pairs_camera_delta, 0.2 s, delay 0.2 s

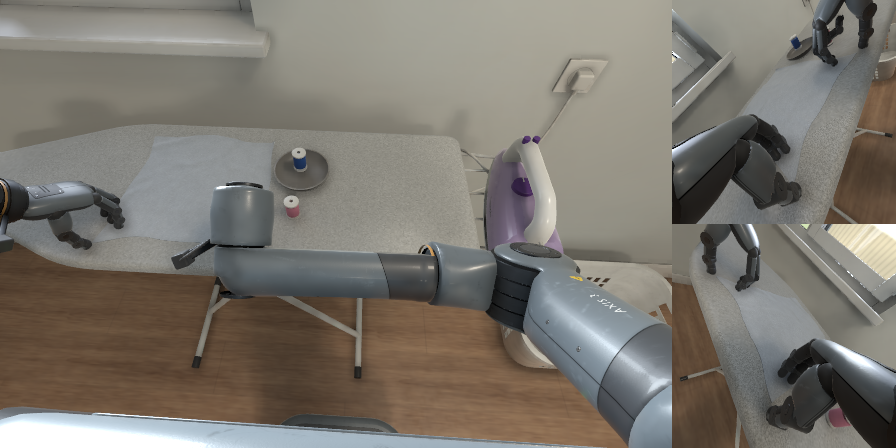R -172 31 626, 2 57 82, -47 -72 51, 43, tips 17 17 124, 26 76 125, 6 77 125, -13 40 67. L -434 13 639, -2 57 82, -58 66 -48, 43, tips 17 -17 124, 26 -76 124, 6 -76 124, -15 -77 121. Camera 1432, 0 -56 -83

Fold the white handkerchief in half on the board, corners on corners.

R: position x=-1 y=+18 z=-10 rotation rx=-0.7 ry=+0.4 rz=-0.4 grip=+1 thumb thumb_x=+0 thumb_y=+0 thumb_z=+0 index index_x=+0 index_y=+2 index_z=+0 middle middle_x=+0 middle_y=+0 middle_z=+0 ring ring_x=+0 ring_y=+0 ring_z=+0 | L: position x=-3 y=+21 z=-10 rotation rx=-0.6 ry=+0.0 rz=+0.1 grip=+2 thumb thumb_x=-1 thumb_y=+0 thumb_z=+0 index index_x=+0 index_y=-2 index_z=+1 middle middle_x=+0 middle_y=-2 middle_z=+1 ring ring_x=+0 ring_y=+0 ring_z=+0
